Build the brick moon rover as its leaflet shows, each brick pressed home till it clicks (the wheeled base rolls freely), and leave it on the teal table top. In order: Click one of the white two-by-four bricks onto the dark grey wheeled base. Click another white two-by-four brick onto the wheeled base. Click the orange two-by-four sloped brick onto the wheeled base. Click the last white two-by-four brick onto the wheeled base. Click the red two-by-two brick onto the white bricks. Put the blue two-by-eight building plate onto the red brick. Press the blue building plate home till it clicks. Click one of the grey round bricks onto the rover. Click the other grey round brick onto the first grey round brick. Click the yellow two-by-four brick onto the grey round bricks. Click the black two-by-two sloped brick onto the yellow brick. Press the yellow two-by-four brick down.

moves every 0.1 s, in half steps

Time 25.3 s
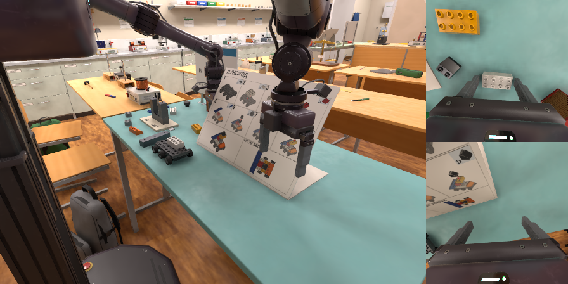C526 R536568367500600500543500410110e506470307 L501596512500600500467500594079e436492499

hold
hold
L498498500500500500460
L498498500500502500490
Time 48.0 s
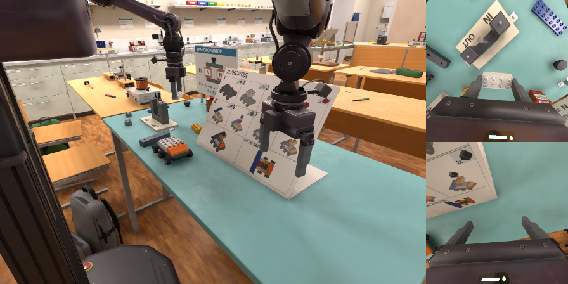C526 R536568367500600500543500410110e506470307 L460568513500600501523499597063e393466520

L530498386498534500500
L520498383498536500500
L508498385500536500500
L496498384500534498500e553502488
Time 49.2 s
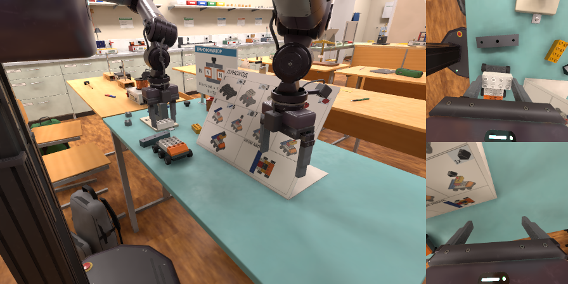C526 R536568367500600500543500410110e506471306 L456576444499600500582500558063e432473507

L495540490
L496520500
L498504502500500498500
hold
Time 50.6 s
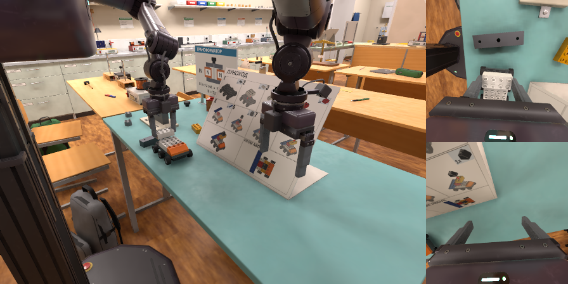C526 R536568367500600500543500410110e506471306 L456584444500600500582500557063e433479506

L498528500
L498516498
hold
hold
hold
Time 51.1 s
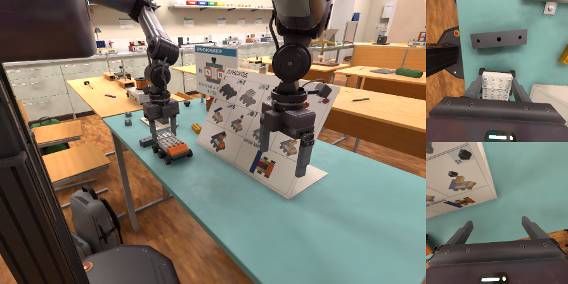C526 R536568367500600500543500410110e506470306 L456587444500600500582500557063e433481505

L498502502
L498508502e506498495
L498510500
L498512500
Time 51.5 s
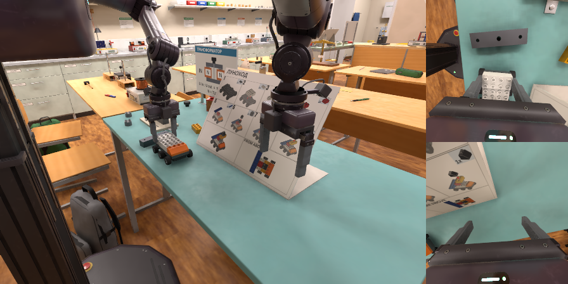C526 R536568367500600500543500410110e506470306 L456588444500600500582500557063e434481504

L496516502
L496520504
L494524505
L496524504
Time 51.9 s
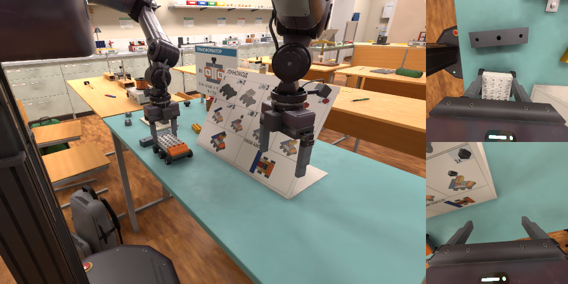C526 R536568367500600500543500410110e506470307 L456589443501600500582500557063e434481504

hold
L494520505
L495508507
L495496507
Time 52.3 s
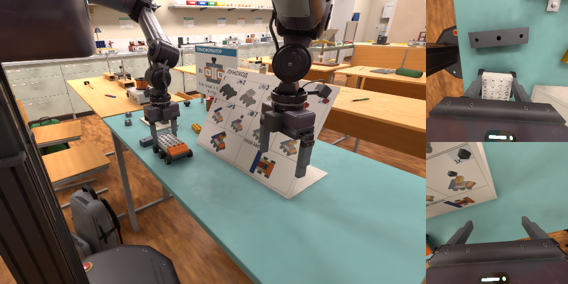C526 R536569367500600500543500410110e506471307 L456589444500600499582500557063e434482504

L496494502
hold
L496496498
hold
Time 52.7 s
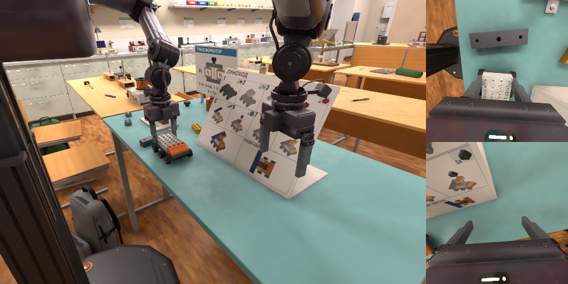C526 R536568367500600500543500410110e506470306 L456588444500600500582500557063e434481504

hold
hold
L498498502500498500513
L498498500
hold
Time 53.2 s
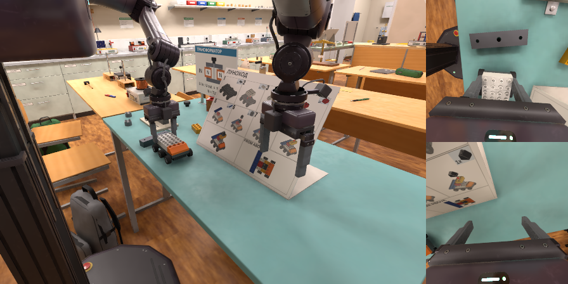C526 R536568367500600500543500410110e506470306 L456588444500600500581500558063e434481504

hold
hold
hold
L498492502
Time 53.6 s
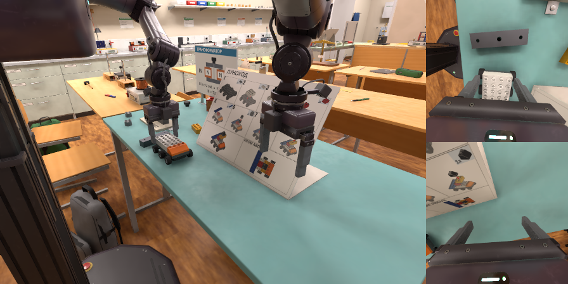C526 R536568367500600500543500410110e506470306 L456588444500600500582500558076e434481504

L498478500
L498458500500506500500
L498438500500516500500
L498444500500532500500e503460506
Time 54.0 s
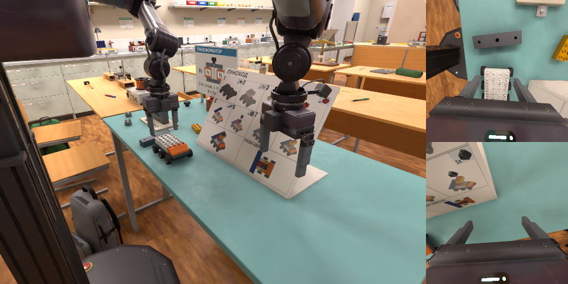C526 R536568367500600500543500410110e506470306 L456579444500600500585500553076e433476506

L498472500500554500500e508466501
L498492500500564500500
L498500500500560500500
L498502500500550500500
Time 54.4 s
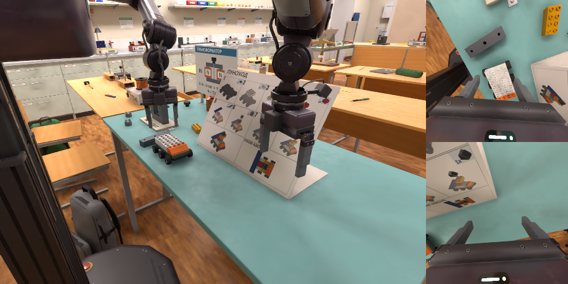C526 R536568367500600500543500410110e506470306 L456576444500600500599500517076e435471506

L498500500500534500500
L498500500500520500500
hold
hold
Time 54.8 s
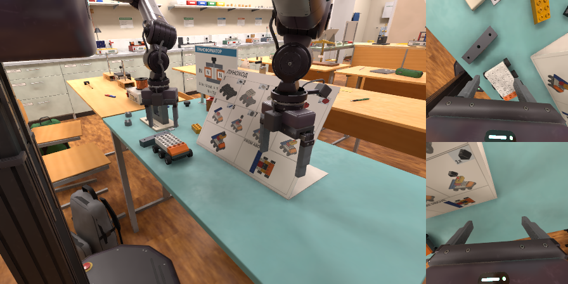C526 R536568367500600500543500410110e506470306 L456576444500600500600500494076e435471505

hold
R498494500 L498494500
R498482500e503482506 L496482500e500480500
R496466500e503464506 L496466500e502464500
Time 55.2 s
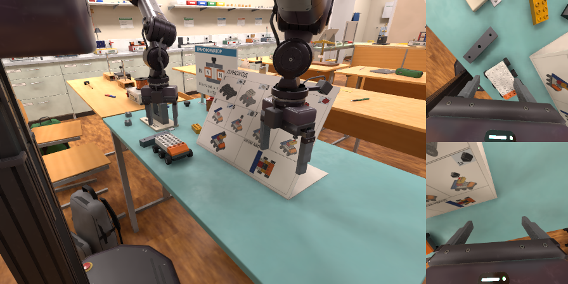C526 R536565367500600500543500410110e506469306 L456573444500600500600500494076e435469505

R496454500e502460504 L498456500e500458500
R496446500e502458504 L496448500e498454502
R498454500e503460506 L498454500e498456500
R498458500e503460506 L498460500e500460500
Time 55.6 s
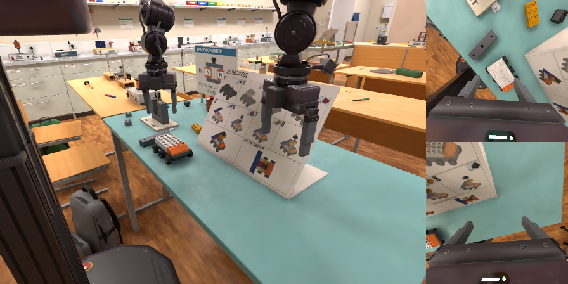C526 R536555367500600500543500410110e506459306 L456563444500600500600500494076e435459505

R496458500e503458506 L498460500e500458500
R498464502e505460508 L496464502e500460498
R496478500e505474508 L496480500e502474498
R496492500 L498494500
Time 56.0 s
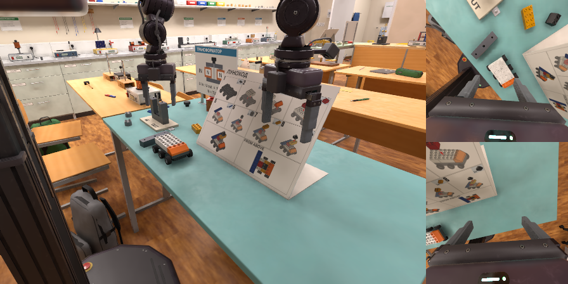C526 R536549367500600500543500410110e506451307 L456557444500600500600500494076e436451505

hold
hold
hold
hold
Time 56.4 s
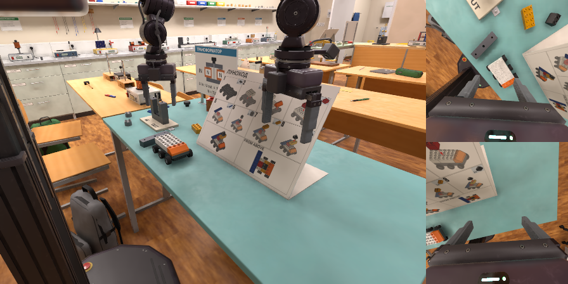C526 R536549367500600500543500410110e506451307 L456557444500600500600500494076e436451505

B501500497
B504500487
B509501474
B513501461
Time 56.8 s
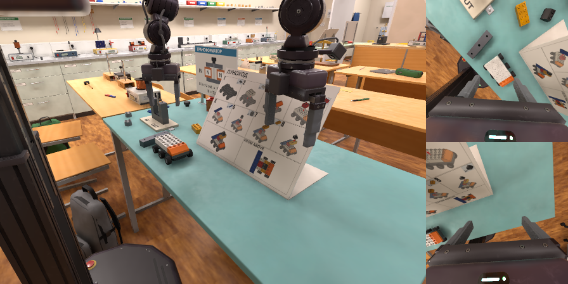C526 R537549361500600500538500408110e504451303 L461556442500600500599500489076e442451505

B517500450
B520500441
B522501434
B523500429
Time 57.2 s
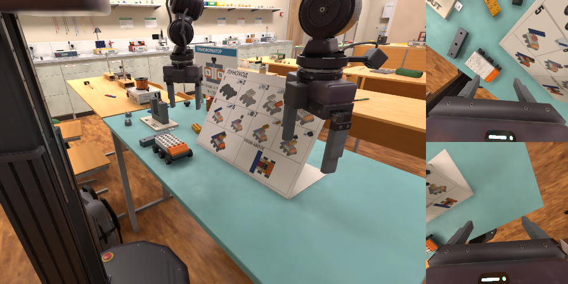C526 R538549339500600500520500402110e495451290 L479557433500600500595500470076e470451499

B524500427
B524500429
B522500433
B520500439
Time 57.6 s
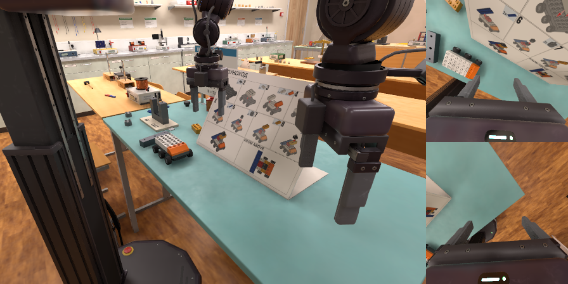C526 R534549315500600500498500400110e481451275 L497557419500600500587500450076e503451485

B517501447
B514501458
B510500471
B505500484
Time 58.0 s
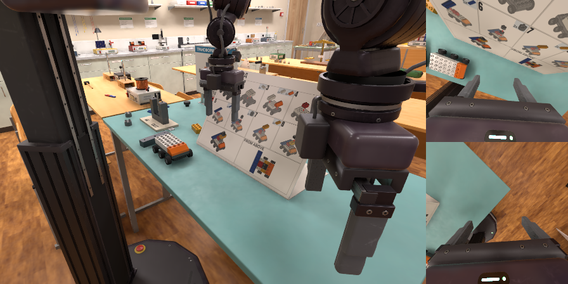C526 R530549302500600500487500401110e471451268 L505556410500600500580500440076e521451473

hold
hold
hold
hold
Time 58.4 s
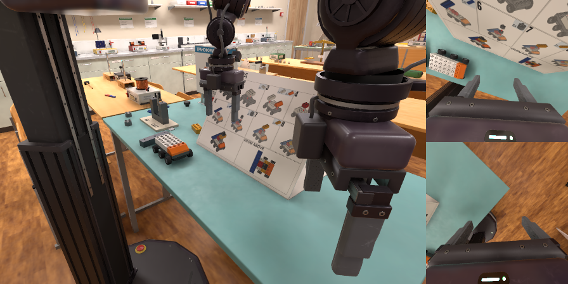C526 R529549302500600500487500401110e471451268 L505556410500600500580500440076e522451472

hold
R500500500
hold
hold
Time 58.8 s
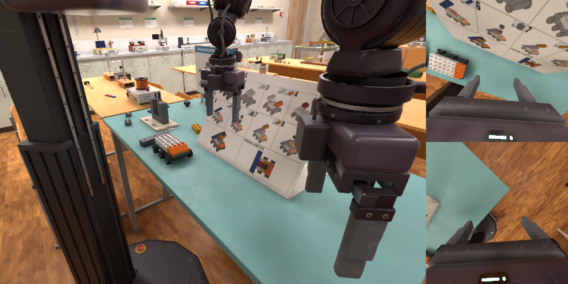C526 R530549302500600500487500401110e471451268 L505556410500600500580500440076e522451472

hold
hold
L504488516500500500470
L511474531
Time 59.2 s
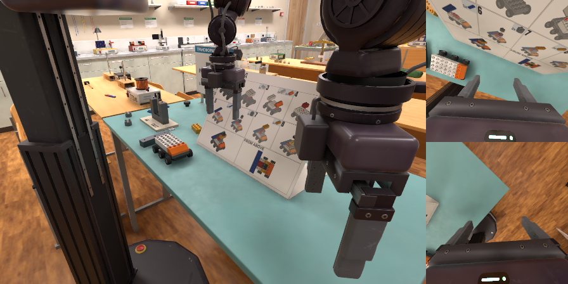C526 R530549302500600500486500401110e471451268 L506555412500600500580500440076e521450474

L519458550
L527444567
L533434581
L533430587
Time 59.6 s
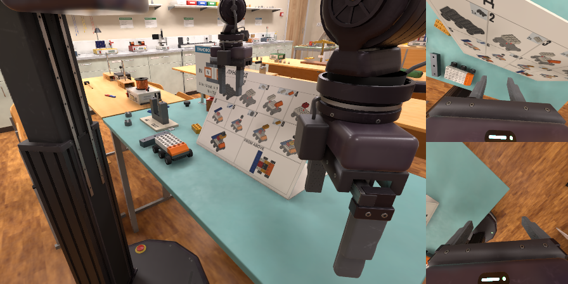C526 R530549302500600500487500401110e471451268 L513542427500600500580500440046e511441491

L536428589e420464581
L538428588e417474571
L540438590e420492559
L544456596e427506548
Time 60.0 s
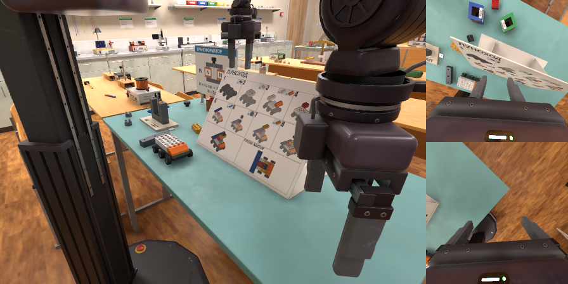C526 R529549302500600500486500401110e471451268 L522527447500600499580499440046e492436509

L553480603e441514534
L557502604e460518522
L559522600e475514515
L559538598e492508505
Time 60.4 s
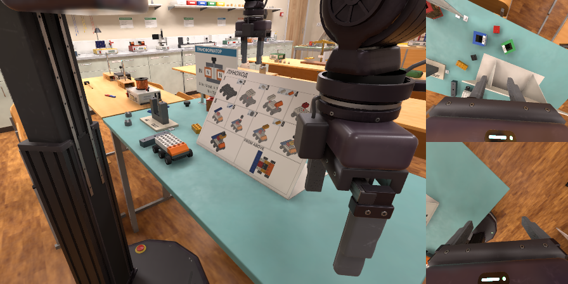C526 R530549302500600500486500401110e471451268 L533528467500600499580500440046e480440515

L558544594e508506497
L556548591e519502492
L556556587e529506489
L551568579e538516484
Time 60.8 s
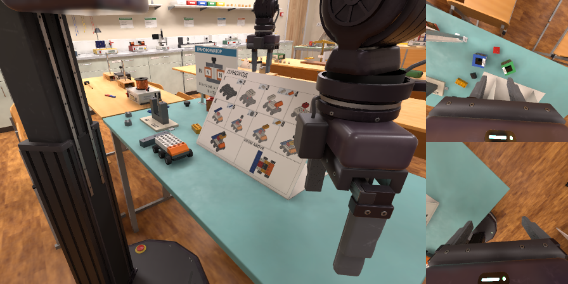C526 R530549302500600500486500401110e471451268 L547541490499600499580500440046e483442514

L539588560e546528479
L526604537
L512614517
L504618504
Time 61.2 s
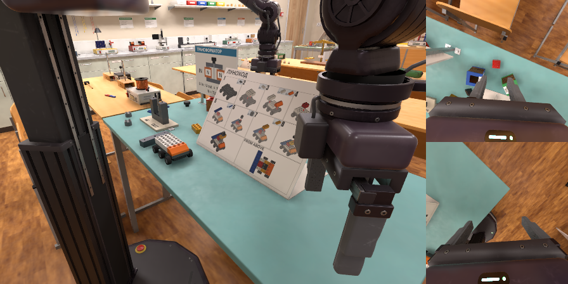C526 R530549302500600500487500401110e471451268 L553565498499600500580500440046e492449509

L500612498
L497600494
L497576494
L497550494
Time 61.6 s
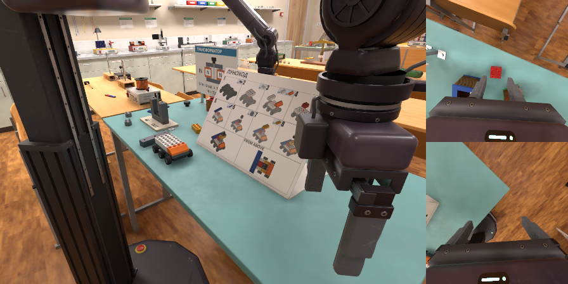C526 R530549302500600500486500401110e471451268 L553584498499600500580500440046e500459502

L498524496
hold
hold
hold
hold
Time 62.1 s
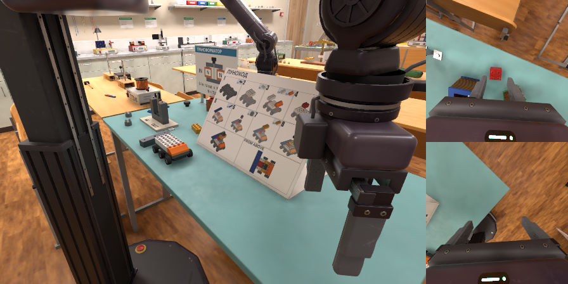C526 R530549302500600500486500401110e471451268 L553586498500600500580500440046e501461501

hold
L498498496
hold
hold
hold
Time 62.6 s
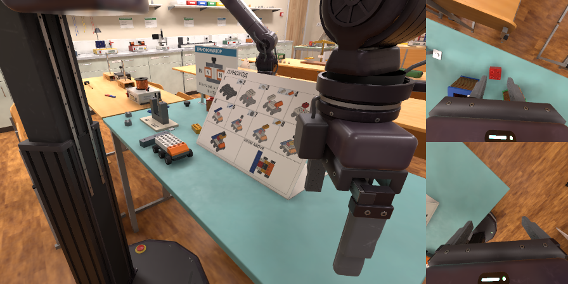C526 R530549302500600500486500401110e471451268 L553586497500600500580500440046e501461501

L496508502
L494518505
L492530503
L494538503
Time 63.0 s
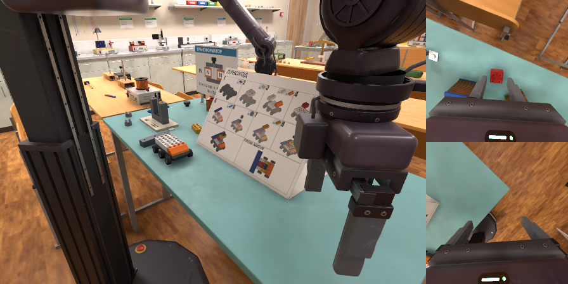C526 R530549302500600500486500401110e471451268 L552592498500600500580500440046e501464499

L496534500
L498524500500500498460
L498510500500500498460
L496500500500500500460
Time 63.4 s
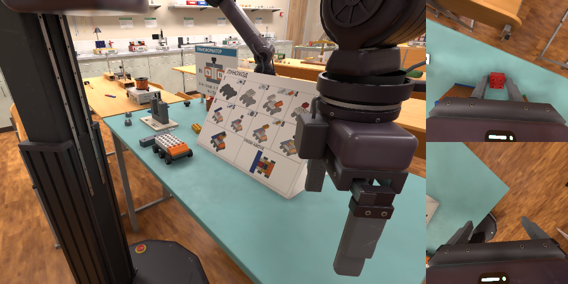C526 R530549302500600500486500401110e471451268 L552596498500600500580500440035e502468497

L498498500500500500460
L498498498500500500469
L498498498
L500494500
L498478500
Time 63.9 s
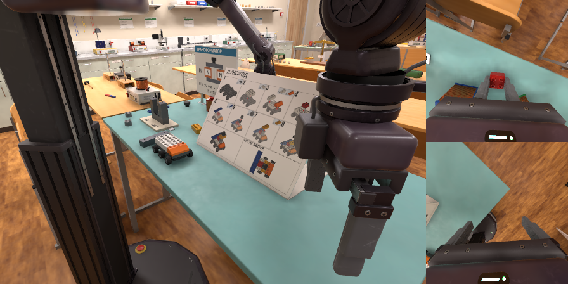C526 R530549302500600500486500401110e471451268 L552596498500600500580500440031e503468497

L498458496
L494434485500504500500e492452523
L493412469500508500500
L491400451500512500500
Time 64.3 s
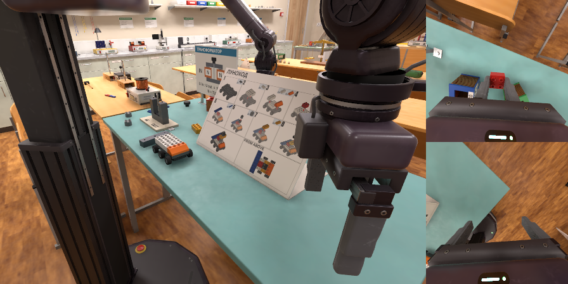C526 R530549302500600500486500401110e471451268 L551582495501600500578499438031e499458503

L489398437500516502500
L489398431500518502500
L488398429500518502500
L488396429500518502500e494462505
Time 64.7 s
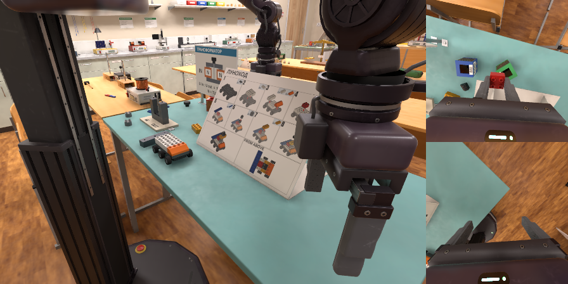C526 R530549302500600500486500401110e471451268 L549560480501600500569499428031e493448508

L487398431500518502500
L489398431500518502500
L486398429500520500500
L480406424500522500500
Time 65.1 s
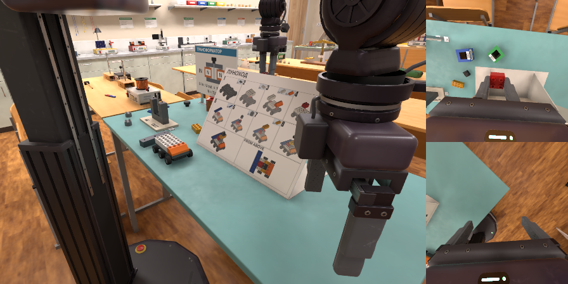C526 R530549302500600500486500401110e471451268 L547537465501600500558499418031e493441509

L471418417500522502500e528462477
L454442408500526502500e533456470
L437468404500532502500e535468468
L425496403500532502500e540484463
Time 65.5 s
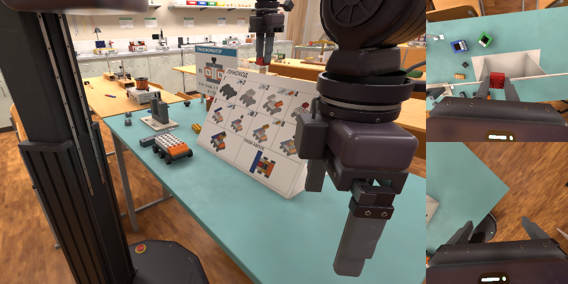C526 R530549302500600500486500401110e471451268 L538524445501600500540500408031e498434504

L420516408498532502500
L418530412498532500500
L423540418498528500500
L441562440500522500500
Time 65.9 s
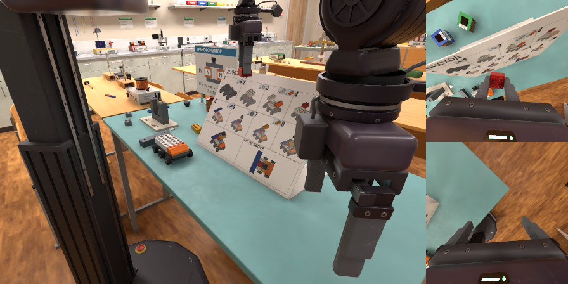C526 R530549302500600500486500401110e471451268 L520530425500600500517500401031e509434493

L464578462500514500500
L482568482498506500500
L491548495
L496524502
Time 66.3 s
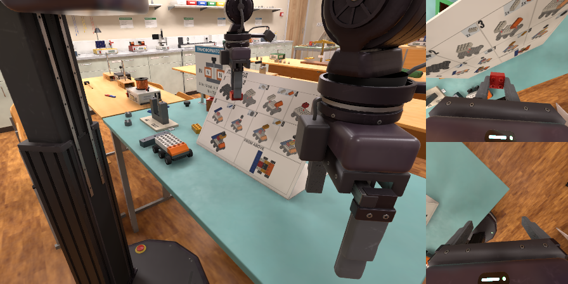C526 R530549302500600500486500401110e471451268 L515543419500600500510500401031e516442485

hold
hold
hold
hold
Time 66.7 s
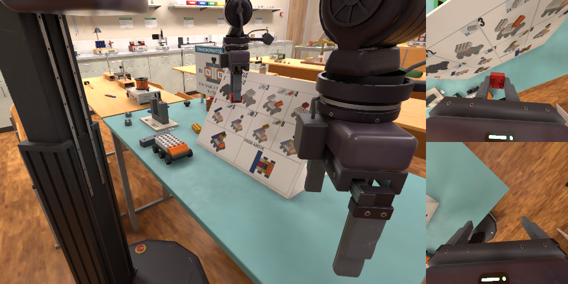C526 R530549302500600500486500401110e471451268 L515545420500600500510500401031e515443485

hold
L498500502
L498500502
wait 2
B498500503
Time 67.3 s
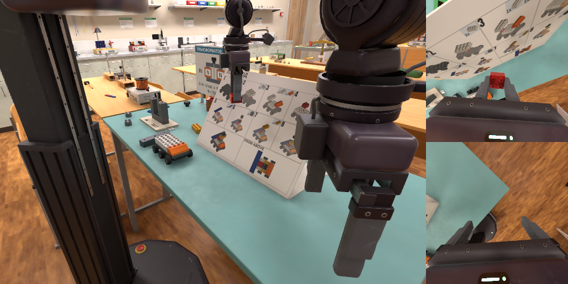C526 R530549302500600500486500401110e471451268 L515545420500600500510500401031e515443485

B494499513
B487499528
B480498542
B475497553
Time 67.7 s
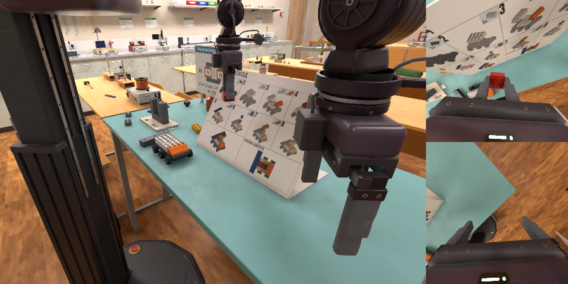C526 R532549310499600500494500400110e475451272 L508546426500600500518500402031e502443492

B471496561
B468496567
L500500500 B467496570
B468496570
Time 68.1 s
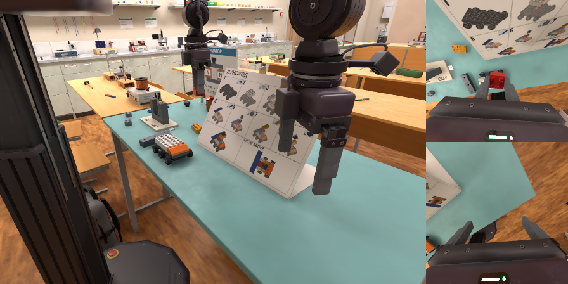C526 R532549330500600500512500401110e485451284 L488545440500600500535500406031e466443505

B469496567
B472496560
B476497551
B482498539
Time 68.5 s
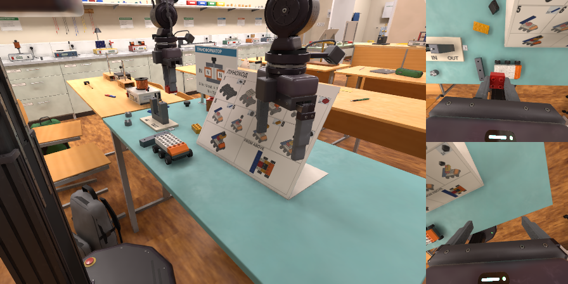C526 R528549354500600500533500406110e492451296 L461545452500600500555500416031e432443510

B488499526
B494499512
hold
hold
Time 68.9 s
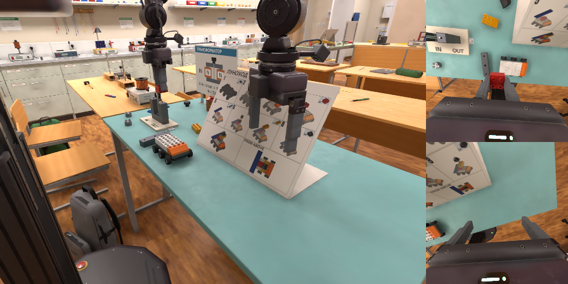C526 R527549358500600500538500407110e493451300 L456546454500600500559500419031e423443510

hold
hold
hold
R496500500 L496502500
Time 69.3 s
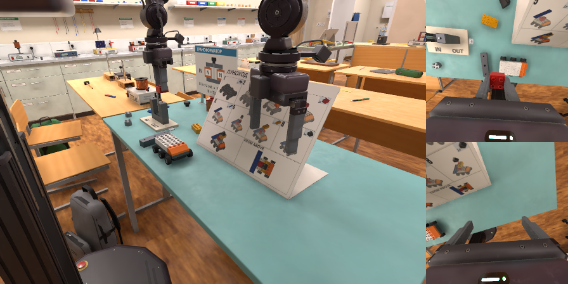C526 R527549358500600500538500407110e493451299 L456545453500600500559500419031e423443510

R498512500e505514506 L498512500e502512500
R498526500e503530506 L500526500e502528498
R498538500e503540506 L500538500e502538498
R498548500e505544508 L498550500e504546498
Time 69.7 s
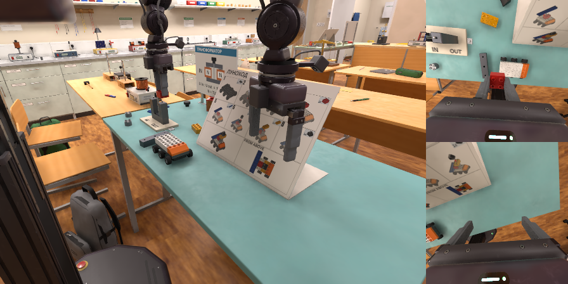C526 R527555358500600500538500407110e493456300 L456551453500600500559500419031e423448510

R498550500e505548508 L496552500e502550500
R498544500e503546506 L496544500e502546498
R496536500e502542504 L498536500e500540500
R496536500e502540504 L498536500e500540500
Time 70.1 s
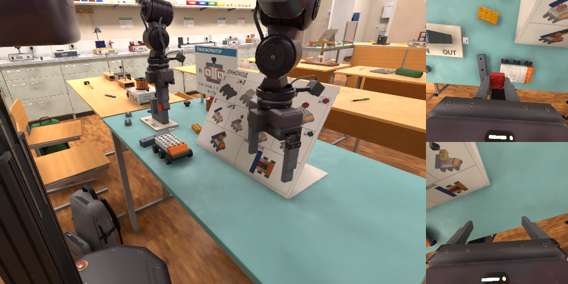C526 R527565358500600500538500407110e493466300 L456562453500600500559500419031e423459510

R498538500e503540506 L496538500e500540498
R498536500e503538506 L498536500e500536498
R498526500e502532504 L498528500e500532500
R498512500e502524502 Le500520500
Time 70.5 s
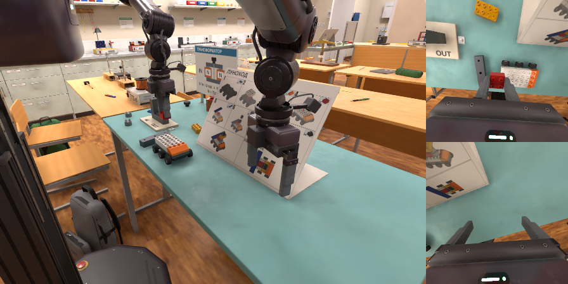C526 R527573358500600500538500407110e493474300 L456570453500600500559500419031e423467510

hold
L498498500
hold
hold
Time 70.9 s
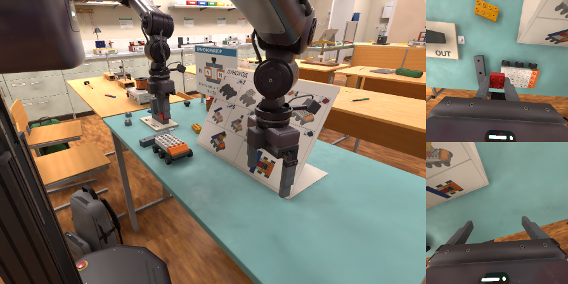C526 R527574358500600500538500407110e493476299 L456570453500600500559500419031e423467510

L501504490
L503506475
L507508457
L510514445500502500500
